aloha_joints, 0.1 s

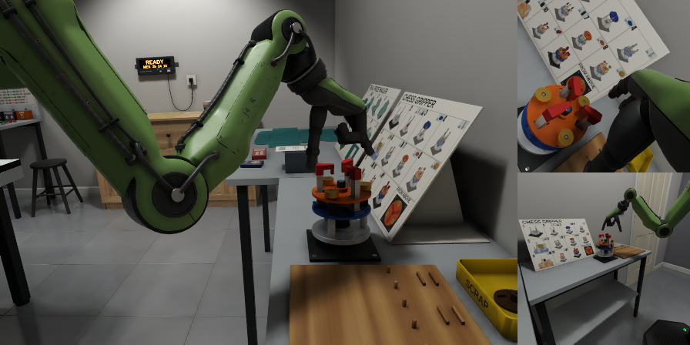R joints 20 14 118 -102 9, 523 -261 197, -3 -14 -99, 98 -21 0, 75, tips 15 -11 123, 18 115 120, 6 43 74, -10 40 66. Torso joints 765. Base. Camera 52 -676 352, 56 78 -27, 80 -59 -5
[0.341, 0.248, 2.054, -1.782, 0.155, 0.78, 0.015, -0.011, 0.123, 0.018, 0.115, 0.120, 0.006, 0.043, 0.074, -0.010, 0.040, 0.066, 0.765, 0.000, 0.000, 0.000]

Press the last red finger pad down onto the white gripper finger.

[0.327, 0.277, 2.154, -1.829, 0.202, 0.75, 0.016, -0.012, 0.123, 0.015, 0.107, 0.124, 0.006, 0.044, 0.074, -0.010, 0.040, 0.065, 0.765, 0.000, 0.000, -0.001]
